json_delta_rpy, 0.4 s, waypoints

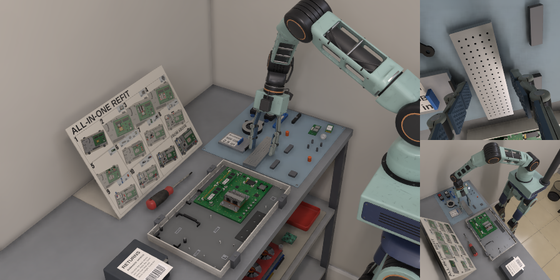R 519 -134 28, -1 34 -94, -100 -3 0, 59. Base. Camera -136 1072 1077, 47 -65 -60, -83 -56 -3

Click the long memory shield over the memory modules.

{"arm": {"position": {"x": 0.0, "y": 0.3, "z": 0.9}, "rotation": {"roll": -0.1, "pitch": -0.6, "yaw": 0.0}, "grip": 0.24}}
